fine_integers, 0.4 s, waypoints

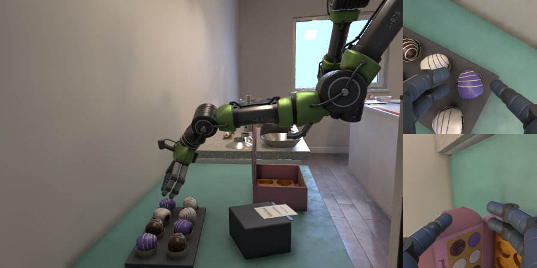R 309 -197 196, 78 -25 -57, -58 4 -81, 44, tips 0 -31 146, 12 29 147, -12 30 147. L 721 118 82, 44 26 -86, 35 -93 -11, 51, tips 0 35 145, 12 -34 146, -12 -34 146. Base. Camera 567 939 394, 6 -98 -18, -100 -5 -4
30904,-19658,19560,-15616,18456,-10654,4380,0,-3137,14564,1151,2943,14658,-1151,2964,14680,72083,11776,8187,-28203,-4682,-7255,5122,0,3465,14537,1151,-3367,14622,-1152,-3367,14622,0,0,0

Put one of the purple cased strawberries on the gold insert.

30873,-19647,19575,-15618,18452,-10656,4390,0,-3195,14562,1151,2952,14649,-1151,2981,14696,71867,11810,4260,-28203,-4678,-7257,5146,0,3512,14486,1152,-3402,14627,-1151,-3402,14627,2,-3,0
